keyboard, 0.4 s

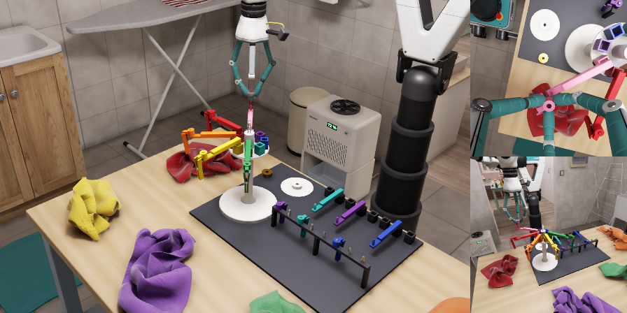R 40 545 1151, -1 100 1, -89 0 -46, 12, tips 0 -11 199, 11 7 199, -11 7 199. Base. Camera 803, 0 54 84, 100 0 0

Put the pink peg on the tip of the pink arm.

> a1 f18 s2 k1 x12 thumb 0 -1 0 index 2 1 1 middle -1 1 1
